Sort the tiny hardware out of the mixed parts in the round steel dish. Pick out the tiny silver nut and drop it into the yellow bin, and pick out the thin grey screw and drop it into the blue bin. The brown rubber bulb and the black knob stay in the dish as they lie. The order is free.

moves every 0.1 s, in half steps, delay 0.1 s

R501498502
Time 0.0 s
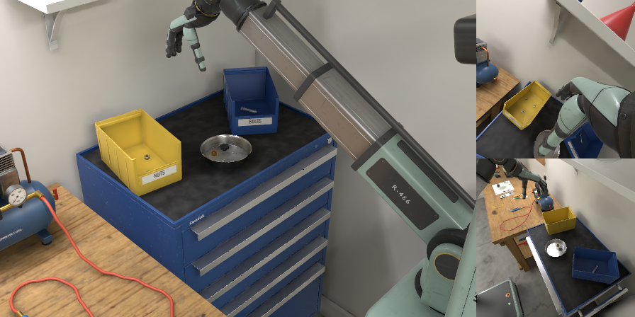C534 R466650583500600500430500572096t515488623i521606624m504606625r487607622e505612552

Rm500498500
Ri498500500m500481499r500489501
Ri496500500m500456485r500458494
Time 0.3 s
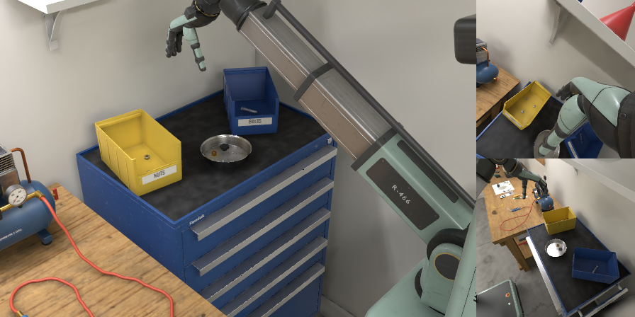C534 R466650583500600500430500572096t515488623i521606624m504601625r487604622e505612552

Ri495500500m502445462r502437467
Rm502459456r503449447
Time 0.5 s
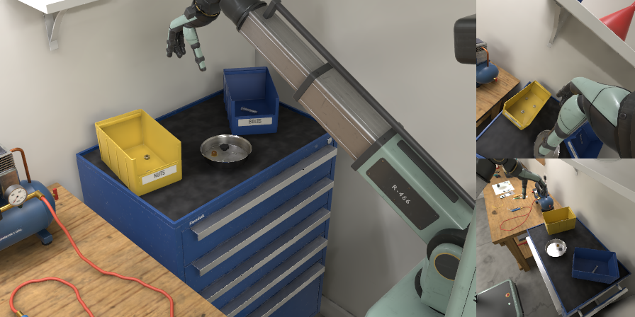C534 R466650583500600500430500572081t515488623i517606624m504561609r488563614e505612552

Ri498500500m502482469r502477457
Rr501496479
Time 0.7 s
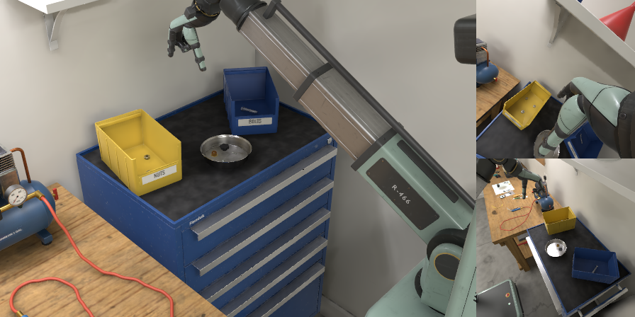C534 R466649583500600500430500572071t515488623i516604624m506544582r490540575e505612552

Rm500499494r500499493
Ri499500500m500500495r500500495
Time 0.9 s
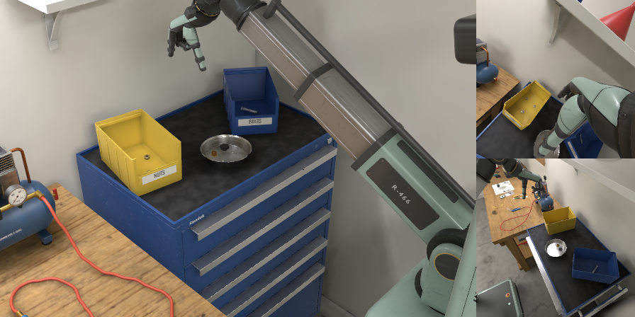C534 R466649583500600500430500572072t515488623i516605624m506544578r490539570e505612552

R502504504500498500500t500503501i500496501
R505512507500496500500t500507501i500493501r500501498
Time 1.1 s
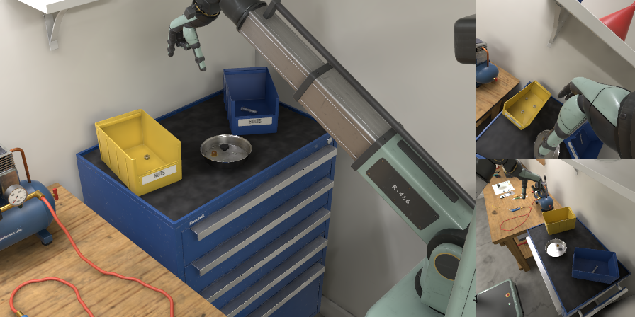C534 R466650583500600500430500572071t515488623i515604624m506544575r490540567e505612553

R510528513500490500500t500510501i500491501
R515544522500482500500t500511500i500490500
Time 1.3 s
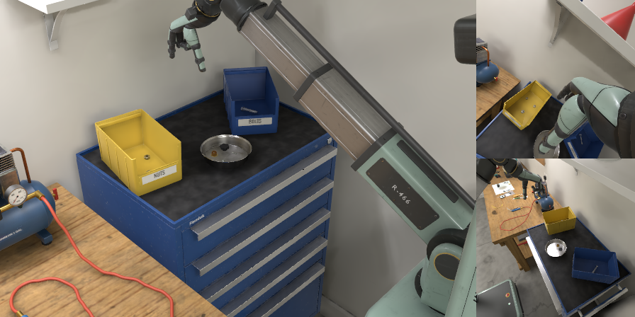C534 R467651584500600500429500570061t515495624i515598625m506544574r490540566e506613553

R524564531500472500500t500509499i500490496
R529582540501466502500t500509495i500490491
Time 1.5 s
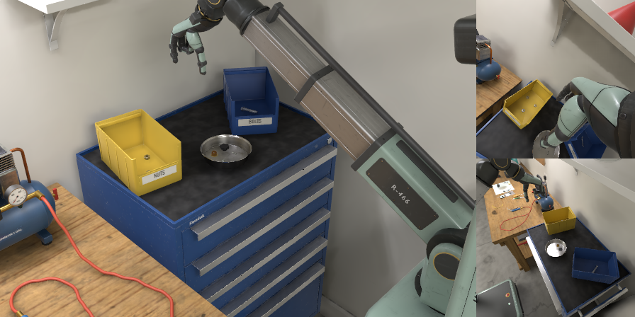C534 R468656586500600500424500565051t515501624i515590624m506544574r490540566e508617556

R536594546501460502500t500511488i500490487
R537602550501458502500t501512484i501491486
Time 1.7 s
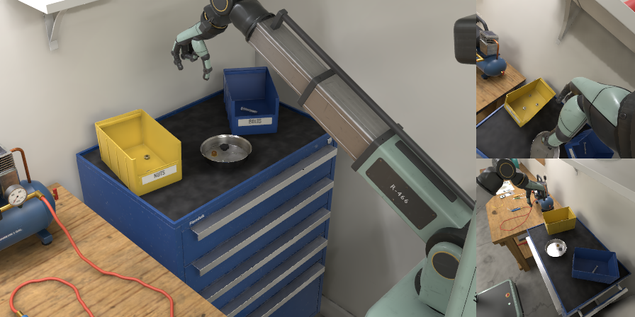C534 R471663590500600500418500557040t516508619i515583616m506544574r490540566e512624561

R538602551500456500500t501509487i501491491
R538604551501456502500t500508493i501491496
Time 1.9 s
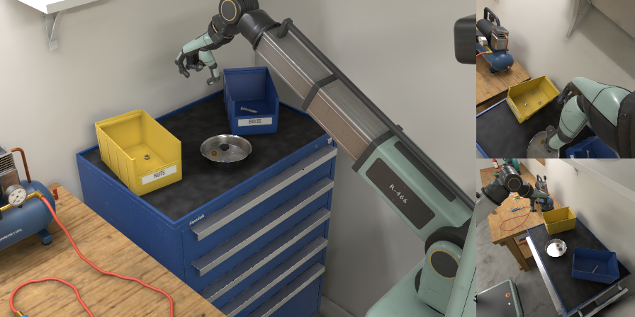C534 R474672594500600501411499546030t517515609i516577608m506544574r490540566e516632567

R538604551500456500500t500509498i501490500
R537606550499456503500t501510499i501489500
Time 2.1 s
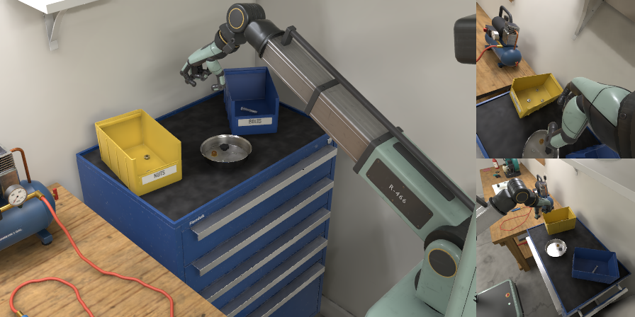C534 R478683599499600501405499531020t516522607i517569608m506544574r490540566e520639574

R537606548498456501500t501510500i500495500
R533608545499456503500i501495500
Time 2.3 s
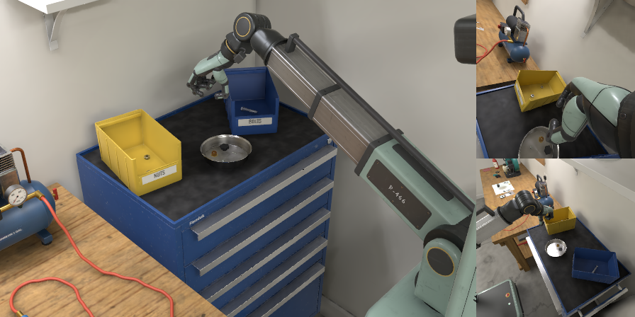C534 R481692603499600500402499519012t517528607i517566608m506544574r490540566e523647580

R529604540500460500500t500504500i500496500
R524596533501462502500t500498500i501497499
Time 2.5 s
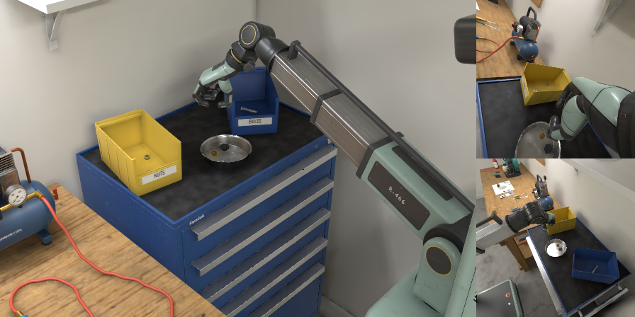C534 R483699605498600500400498510009t517530607i518564608m506544574r490540566e525655586

R519582525500472500500t500503497i501491496m500500498r500500498
R514568518500482500500t500499500i500499500m500500501r500500501
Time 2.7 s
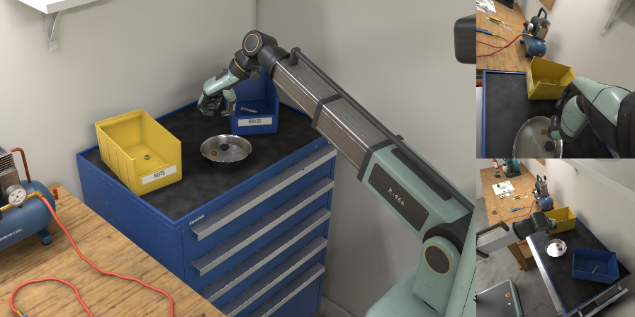C534 R484706607498600500400498500008t517529606i518561607m506543573r490540566e527661591

R510558513t501503500m500500501r500500501
R506554510500496500500t501505499i500498499m501500500r500500499
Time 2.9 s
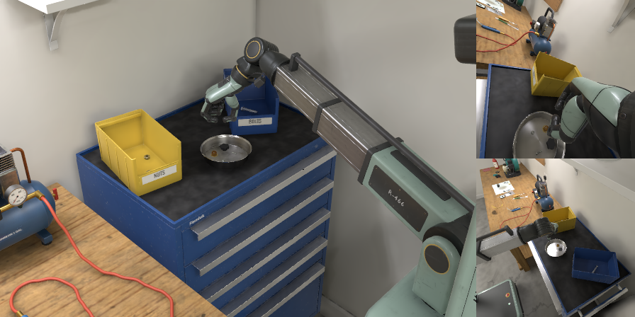C534 R485711609498600500400498497007t517530606i518561607m506543574r490540566e527665593

R506554509t500501500i500501500m500501500r501500500
R506554509r500500501
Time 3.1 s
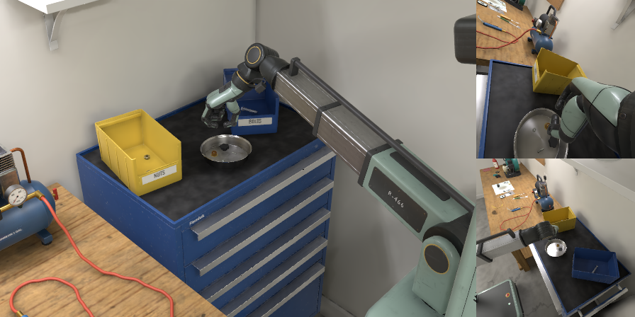C534 R486716609498600500400498496003t518534605i518559606m507543573r490540565e528669594

R505554507m500500501r500500501
R505554507
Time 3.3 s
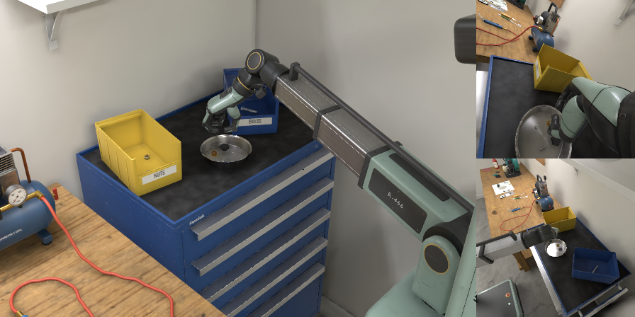C534 R486720610498600500400498496006t517532606i518561607m506544574r490540566e528673594

R503552503
R503554503
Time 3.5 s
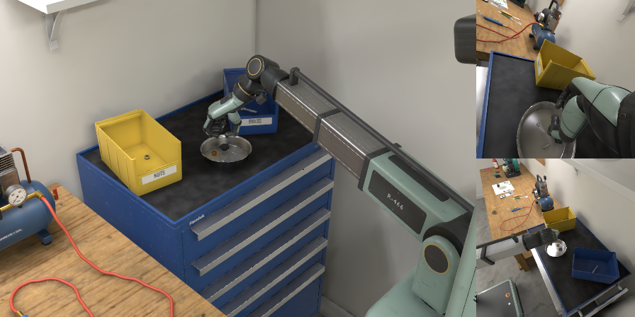C534 R487725610498600500400498496006t517532606i518562607m507544574r490540566e528677594

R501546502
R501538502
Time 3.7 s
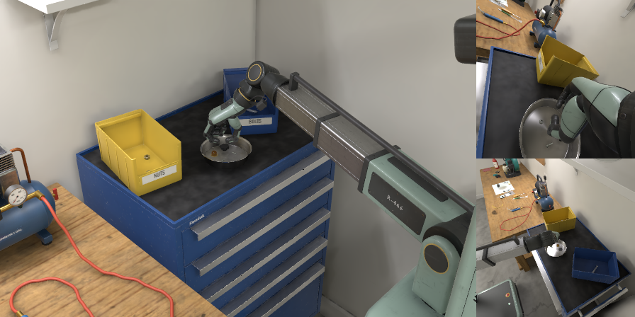C534 R487729610498600500400498496006t517532606i518562607m507544574r490540566e528681594

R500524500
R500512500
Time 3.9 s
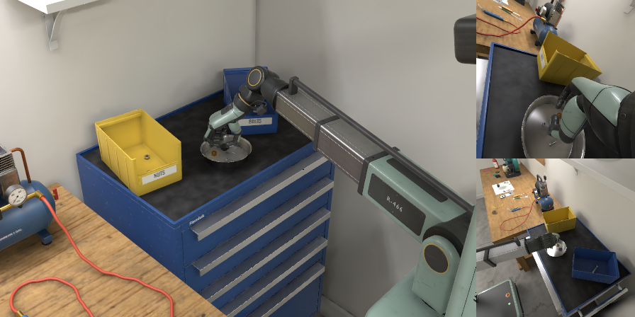C534 R487732611498600500400498496006t517532606i518562607m507544574r490540566e528683594

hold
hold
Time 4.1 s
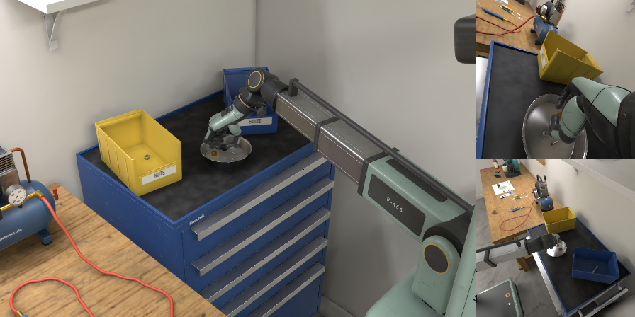C534 R487732610498600500400498496006t517532606i518562607m507544574r490540566e528684594

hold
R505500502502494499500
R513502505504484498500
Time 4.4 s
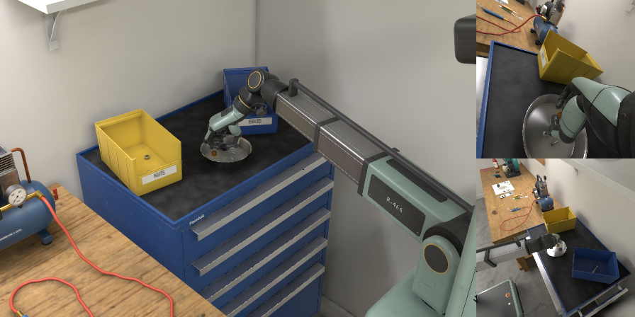C534 R487732610498600500400498496006t517532606i518562607m507544574r490540566e528684594

R526504511507468497500
R536506513509458496500
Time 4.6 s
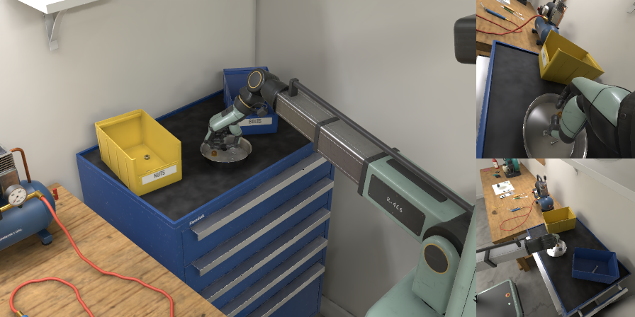C534 R488733611499600501400499491006t517532606i518562607m507544574r490540566e529684596

R533512512507460497500
R525518509506470498500
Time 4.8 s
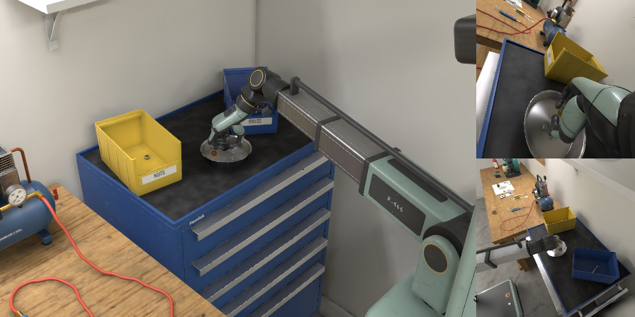C534 R491733612499600504402500479006t517532606i518562607m507544574r490540566e531684599

R515526505
R507530501501492497500
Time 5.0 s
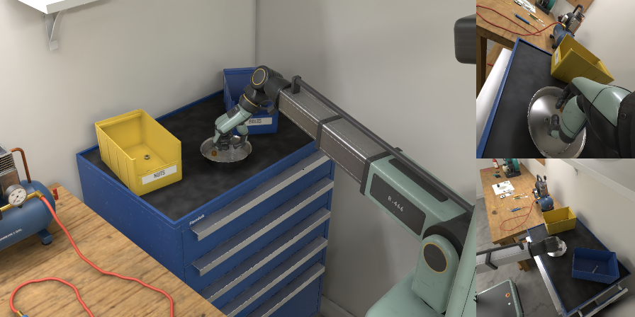C534 R493735613499600505404501471006t517532606i518562607m507544574r490540566e531685601

R503530501
R500530500
